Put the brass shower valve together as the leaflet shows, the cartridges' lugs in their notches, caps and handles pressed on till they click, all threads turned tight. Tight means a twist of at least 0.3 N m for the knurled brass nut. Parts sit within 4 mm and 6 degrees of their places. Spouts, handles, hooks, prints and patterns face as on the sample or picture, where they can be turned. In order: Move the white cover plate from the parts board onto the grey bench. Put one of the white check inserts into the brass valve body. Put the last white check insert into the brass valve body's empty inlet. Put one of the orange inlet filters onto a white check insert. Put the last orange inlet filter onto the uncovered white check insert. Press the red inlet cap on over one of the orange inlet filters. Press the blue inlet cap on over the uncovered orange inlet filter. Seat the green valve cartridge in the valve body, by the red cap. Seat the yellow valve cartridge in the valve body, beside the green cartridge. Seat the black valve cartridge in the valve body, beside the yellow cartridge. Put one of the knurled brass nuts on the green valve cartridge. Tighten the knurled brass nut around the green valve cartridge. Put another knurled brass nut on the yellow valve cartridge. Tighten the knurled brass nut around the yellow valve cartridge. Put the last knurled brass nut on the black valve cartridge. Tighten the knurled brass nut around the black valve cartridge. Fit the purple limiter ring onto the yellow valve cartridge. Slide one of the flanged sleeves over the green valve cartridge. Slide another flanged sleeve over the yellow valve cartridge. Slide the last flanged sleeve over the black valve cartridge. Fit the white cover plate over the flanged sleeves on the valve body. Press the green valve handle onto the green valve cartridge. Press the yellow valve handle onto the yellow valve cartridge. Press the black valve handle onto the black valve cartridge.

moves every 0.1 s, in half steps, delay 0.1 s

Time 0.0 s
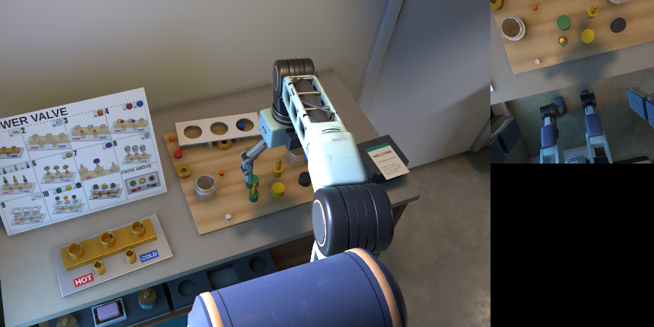C552 R531732418500600500593500538138e542647333

hold
B502498500
B506492500
B511485500
B517478500
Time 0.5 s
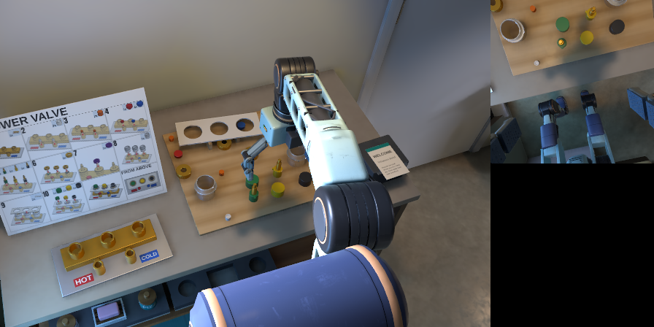C552 R532732420500600500593500538138e543647334

B521472500
B523469500
B525467500
B524468500
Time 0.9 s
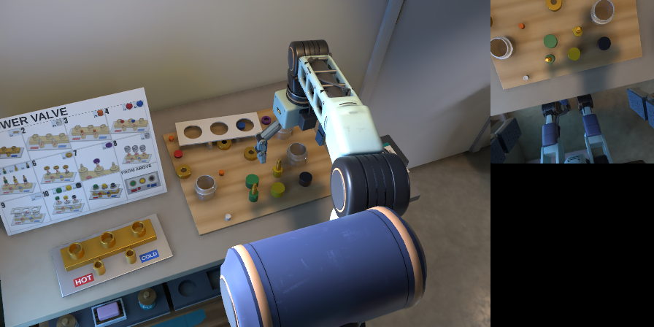C552 R540732434500600500593500538138e550647346

B522471500
B519474500
B515480500
B510487500
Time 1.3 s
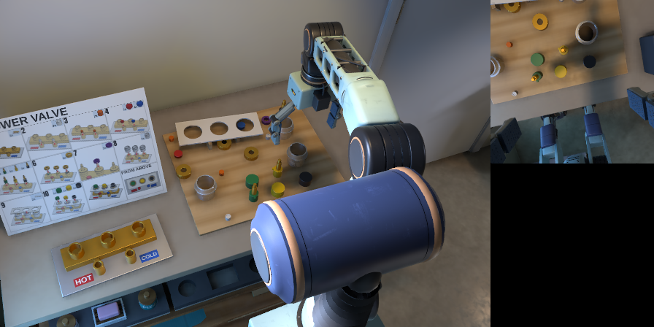C552 R548732447500600500593500538138e558647360

hold
hold
hold
hold
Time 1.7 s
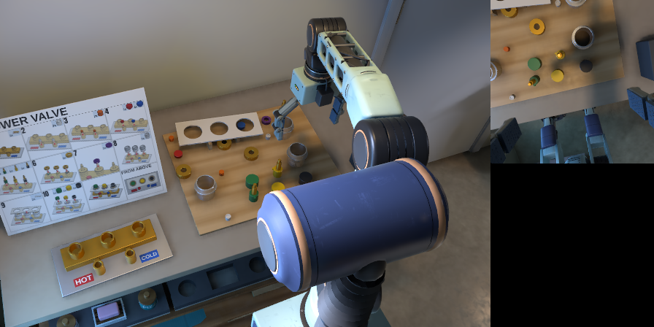C552 R549732449500600500593500538138e560647364

hold
hold
R489506509500492500468
R477514522500482500500
R462520535500472500500
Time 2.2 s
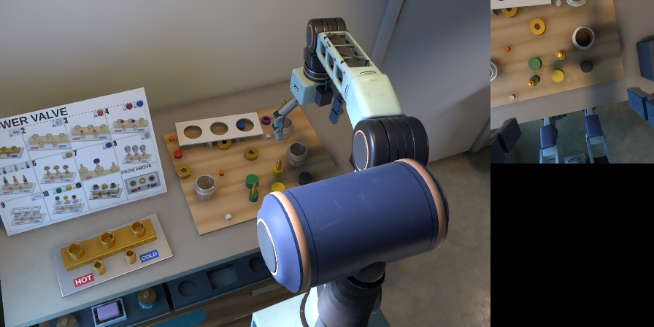C552 R548733450500600500592500540138e560647365

R455524542500466500500
R450528546500464500500
R450528548500462500500
R450528546503462501500
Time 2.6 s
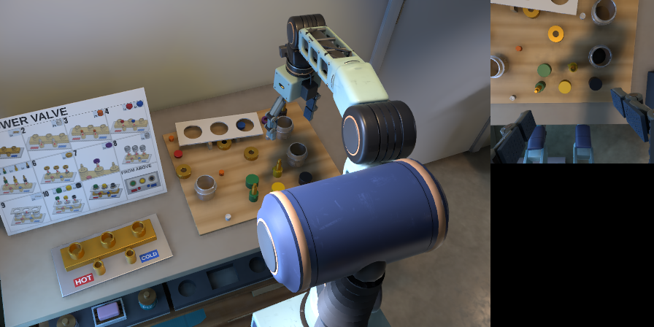C552 R539738459500600499580500560106e558649375

R450528546503462501500
R450530546500462500500
R450532546500464500500
R450534546501464502500
